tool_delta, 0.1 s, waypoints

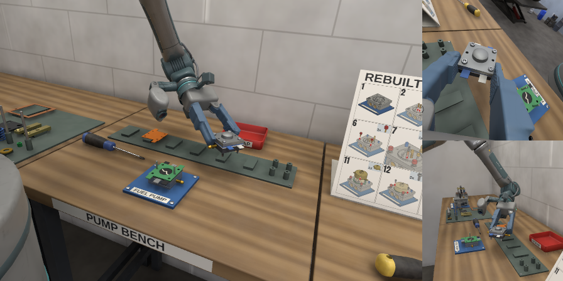R 22 277 587, 41 50 -76, -87 -3 -49, 55. Base. Camera 372, 3 43 90, 100 -7 0

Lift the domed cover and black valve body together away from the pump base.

R506450512544502475491 B500500500
